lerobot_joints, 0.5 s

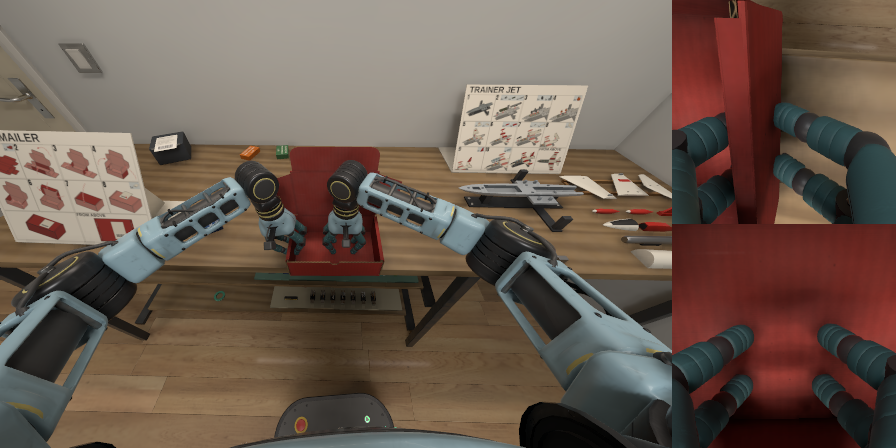R joints 67 19 -72 83 67 -96 -28, 502 -50 838, 1 1 -100, 6 100 1, 38, tips 19 -26 131, 19 28 132, -19 27 131, -19 -29 132. L joints 64 31 -67 91 72 -92 -39, 499 98 849, 0 -14 -99, 5 99 -14, 4, tips 19 0 127, 19 -20 129, -19 -20 129, -19 -1 127. Torso joints 645. Base. Head -4 48. Camera 130 -3 1343, 67 -5 -74, -7 -100 0
{"right_j1.pos": 66.7, "right_j2.pos": 19.0, "right_j3.pos": -71.8, "right_j4.pos": 82.5, "right_j5.pos": 66.6, "right_j6.pos": -95.6, "right_j7.pos": -27.7, "right_grip.pos": 34, "right_thumb_x.pos": 18.5, "right_thumb_y.pos": -25.8, "right_thumb_z.pos": 131.2, "right_index_x.pos": 18.6, "right_index_y.pos": 28.2, "right_index_z.pos": 131.7, "right_middle_x.pos": -18.6, "right_middle_y.pos": 26.8, "right_middle_z.pos": 131.1, "right_ring_x.pos": -18.6, "right_ring_y.pos": -29.2, "right_ring_z.pos": 131.5, "left_j1.pos": 63.6, "left_j2.pos": 30.9, "left_j3.pos": -66.6, "left_j4.pos": 90.8, "left_j5.pos": 72.2, "left_j6.pos": -92.2, "left_j7.pos": -39.0, "left_grip.pos": 3, "left_thumb_x.pos": 18.6, "left_thumb_y.pos": -0.2, "left_thumb_z.pos": 127.4, "left_index_x.pos": 18.6, "left_index_y.pos": -19.9, "left_index_z.pos": 129.0, "left_middle_x.pos": -18.6, "left_middle_y.pos": -20.5, "left_middle_z.pos": 129.0, "left_ring_x.pos": -18.6, "left_ring_y.pos": -0.7, "left_ring_z.pos": 126.8, "t1.pos": 644.7, "forward.pos": 0.0, "left.pos": 0.0, "turn_left.pos": 0.0, "pan.pos": -3.8, "tilt.pos": 48.1}

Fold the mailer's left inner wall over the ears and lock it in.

{"right_j1.pos": 65.9, "right_j2.pos": 19.6, "right_j3.pos": -72.0, "right_j4.pos": 82.4, "right_j5.pos": 66.2, "right_j6.pos": -94.4, "right_j7.pos": -28.3, "right_grip.pos": 43, "right_thumb_x.pos": 18.4, "right_thumb_y.pos": -38.6, "right_thumb_z.pos": 132.8, "right_index_x.pos": 18.6, "right_index_y.pos": 25.9, "right_index_z.pos": 130.9, "right_middle_x.pos": -18.6, "right_middle_y.pos": 26.0, "right_middle_z.pos": 130.9, "right_ring_x.pos": -18.6, "right_ring_y.pos": -30.0, "right_ring_z.pos": 132.6, "left_j1.pos": 69.1, "left_j2.pos": 23.0, "left_j3.pos": -75.0, "left_j4.pos": 85.6, "left_j5.pos": 66.0, "left_j6.pos": -100.0, "left_j7.pos": -34.5, "left_grip.pos": 0, "left_thumb_x.pos": 18.6, "left_thumb_y.pos": -7.1, "left_thumb_z.pos": 123.4, "left_index_x.pos": 18.6, "left_index_y.pos": -3.5, "left_index_z.pos": 122.3, "left_middle_x.pos": -18.6, "left_middle_y.pos": -2.9, "left_middle_z.pos": 121.7, "left_ring_x.pos": -18.6, "left_ring_y.pos": -13.7, "left_ring_z.pos": 118.8, "t1.pos": 643.3, "forward.pos": -0.1, "left.pos": -0.1, "turn_left.pos": 0.0, "pan.pos": -3.9, "tilt.pos": 48.1}
